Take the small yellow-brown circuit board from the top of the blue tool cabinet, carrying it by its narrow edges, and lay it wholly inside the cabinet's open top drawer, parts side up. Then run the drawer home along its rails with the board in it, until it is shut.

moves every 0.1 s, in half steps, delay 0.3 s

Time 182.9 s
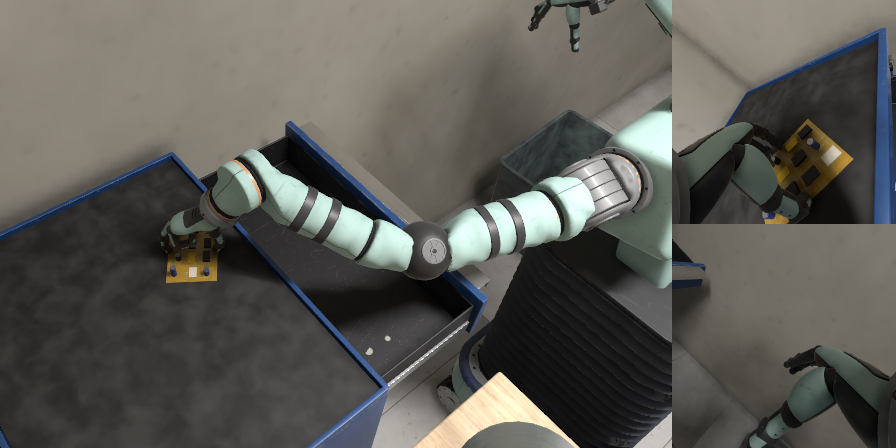C551 R614672517505600495435507576081t513490603i518589604m503590605e683624552 L452711408500600501599500510042t513497602i513421602m505463556e544691397

L502494500t500489498
L502490500i500515499
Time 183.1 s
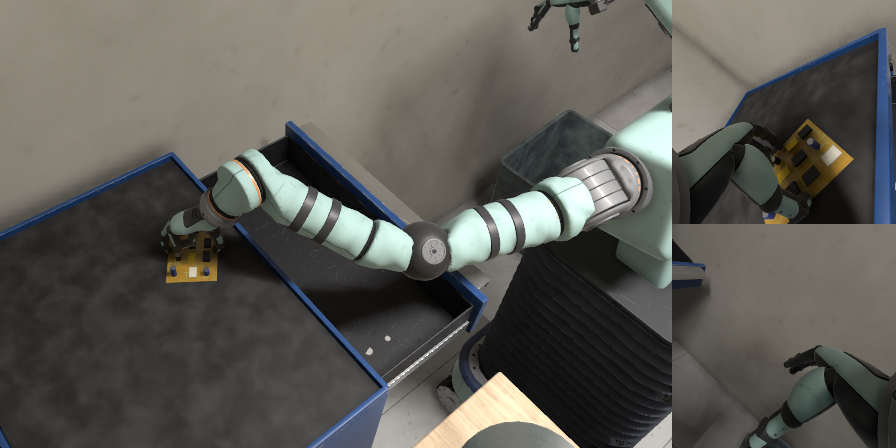C551 R614672517505600495435507576081t513490603i518589604m503590605e683624552 L452711408500600501599500510043t513497602i513421602m505463554e544691397

L504486500
L506482499
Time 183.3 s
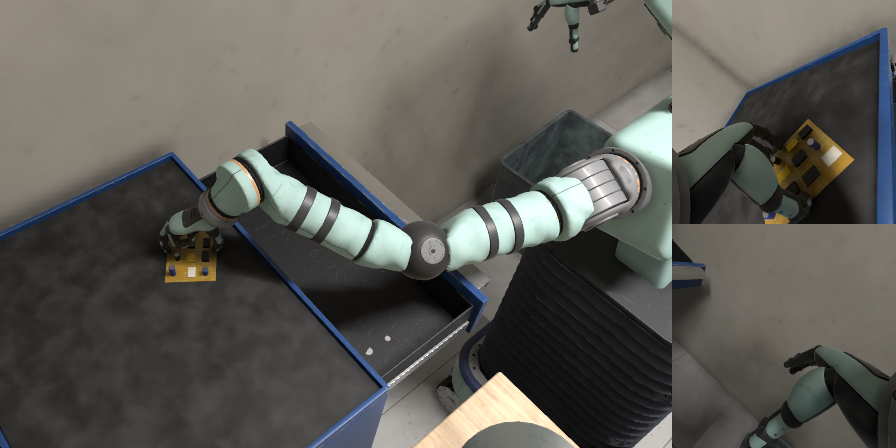C551 R614672517505600495435507576081t513490603i518589604m503590605e683624552 L452711408500600501599500510043t513497602i513421602m505463553e544691397

L506486499
hold
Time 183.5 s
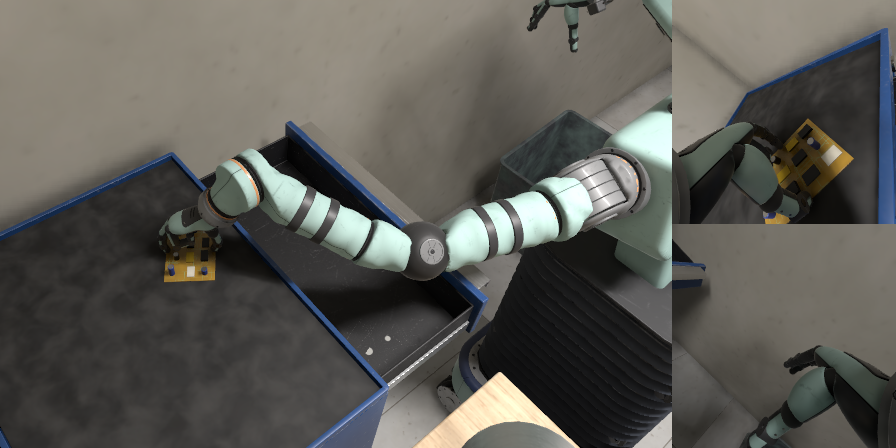C551 R613672517505600495435507576081t513490603i518589604m503590605e683624552 L452710408500600501599500510042t514496602i513420602m505462553e544690397

Lt498492498
hold
